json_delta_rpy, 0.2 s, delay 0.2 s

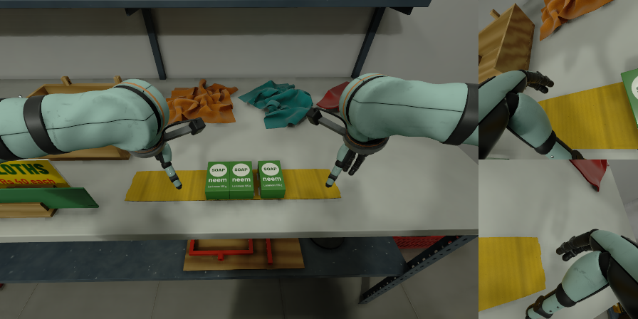R 566 -216 53, -16 19 -97, 64 -73 -24, 76, tips 13 -6 105, 18 83 105, 3 83 106. L 573 146 61, -8 -16 -98, -85 -51 15, 81, tips 13 20 98, 18 -99 98, 3 -100 99. Base. Head 0 26. Camera 258 0 404, 71 0 -70, 0 -100 0

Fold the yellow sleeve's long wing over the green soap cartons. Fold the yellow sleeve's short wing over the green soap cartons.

{"right": {"position": {"x": 0.0, "y": 0.3, "z": 0.1}, "grip": 0.94}, "left": {"position": {"x": -5.4, "y": 33.8, "z": -3.2}, "rotation": {"roll": 0.3, "pitch": 2.8, "yaw": 6.6}}}
